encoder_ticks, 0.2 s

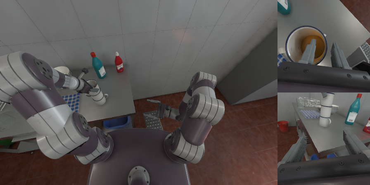R joints 24 43 45 111 -96 -83 141, 311 -58 132, 27 96 -7, 92 -24 32, 94. L joints 34 4 24 115 -126 -35 -121, 415 306 225, 45 -26 -86, -64 -76 -11, 40. Torso joints 778. Head 0 56. Camera 11 3 771, 56 0 -83, 0 -100 0
2321,2543,2565,3313,953,1099,3658,94,2436,2097,2323,3353,618,1651,668,40,778,2047,2686

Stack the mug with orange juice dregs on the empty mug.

2322,2543,2565,3313,952,1099,3657,94,2446,2078,2295,3363,576,1624,711,40,778,2048,2686
